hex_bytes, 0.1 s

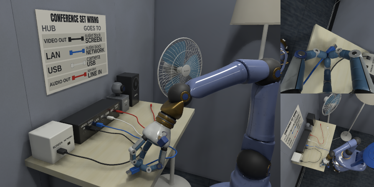R -5 402 545, -50 82 -28, -78 -29 55, 6, tips 0 -10 132, 11 6 131, -9 6 132. Base. Camera 441, 0 30 96, 100 0 0

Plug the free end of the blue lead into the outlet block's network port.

81C8547E779B84185AFFF8008008007FE7F37F380E8007F5800800800
